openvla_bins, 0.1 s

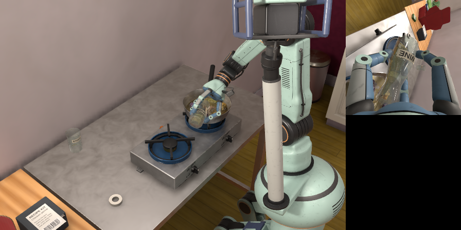R 99 -4 1516, -57 80 -19, -81 -59 -4, 54, tips 0 -36 147, 28 23 150, -27 18 149. Base. Camera 1137, -1 -79 -62

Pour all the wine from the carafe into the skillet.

128 127 128 125 126 130 69 128 128 128 128 128 128 128 128 128 128 128 128
